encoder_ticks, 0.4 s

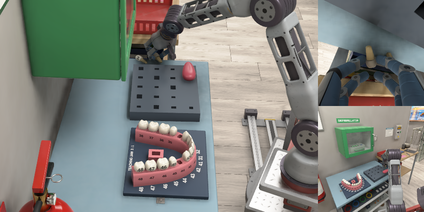R joints 103 25 97 -29 30 -43, 105 -654 41, -35 -44 -83, 78 -62 0, 18, tips 18 -16 147, 18 17 147, -18 13 146, -18 -12 145. Torso joints 166. Base. Camera 1702 52 1100, -73 -31 -60, -41 91 3
3219,2335,3147,1718,2388,1561,18,18,-16,147,18,17,147,-18,13,146,-18,-12,145,166,0,0,2048

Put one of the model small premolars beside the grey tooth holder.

3132,2245,3191,1657,2521,1775,3,18,-14,146,18,12,145,-18,13,146,-18,-12,145,166,0,0,2048
